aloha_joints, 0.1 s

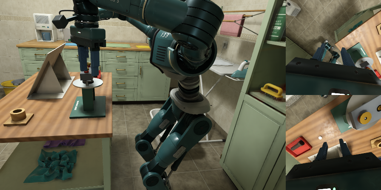R joints 124 34 -122 88 -61 81 58, 503 -195 246, -1 0 -100, 24 97 0, 38. L joints 131 61 -111 102 111 -100 78, 421 318 315, 1 0 -100, 62 -79 1, 52. Torso joints 380. Base. Camera 353 859 469, -17 -90 -40, -99 16 6
[2.287, 1.061, -1.943, 1.781, 1.945, -1.751, 1.355, 0.47, 2.157, 0.591, -2.131, 1.532, -1.070, 1.415, 1.004, 0.35, 0.380, 0.000, 0.000, 0.000]

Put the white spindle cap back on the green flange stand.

[2.288, 1.061, -1.943, 1.780, 1.945, -1.751, 1.355, 0.47, 2.103, 0.664, -2.111, 1.537, -1.142, 1.419, 0.627, 0.35, 0.380, 0.000, 0.000, 0.000]
